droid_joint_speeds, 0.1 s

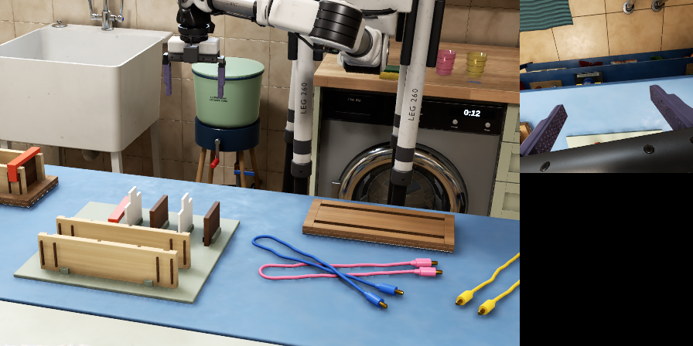R joints 7 110 79 116 67 91 55, 387 -389 205, 0 0 -100, 0 100 0, 110. Torso joints 660. Base. Camera 2045 -87 721, -92 -8 -39, -10 99 2

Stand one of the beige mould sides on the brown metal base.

[0.00, 0.00, 0.00, 0.00, 0.00, 0.00, 0.00, 0.00, 0.000, 0.069, -0.171, 0.00]
